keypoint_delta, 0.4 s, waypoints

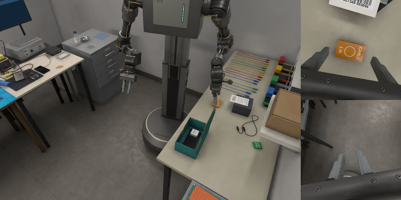R -188 862 1037, -20 82 -53, -94 0 35, 30. L 451 944 1036, 19 98 -9, -44 0 -90, 101. Base. Camera 997, -2 68 74, 100 2 0

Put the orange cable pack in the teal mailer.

R500500500 L505536499496499497502500504 B500500500
